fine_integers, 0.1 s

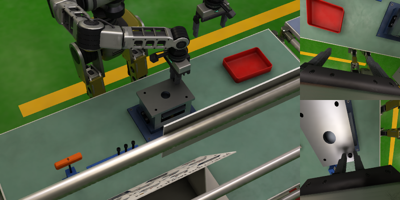R 456 5 1068, 0 0 -100, -99 11 0, 22. L 370 221 1134, 0 0 -100, -11 -99 0, 110. Base. Camera 1295 -699 2374, -49 35 -80, 56 83 2
45597,505,106777,-20973,23365,-22,2184,37001,22091,113352,31343,-1781,27,11000,0,0,0

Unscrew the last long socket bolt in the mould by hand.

45573,516,106780,-21775,22618,-21,0,36968,22121,113363,31341,-1779,28,11000,-2,2,0
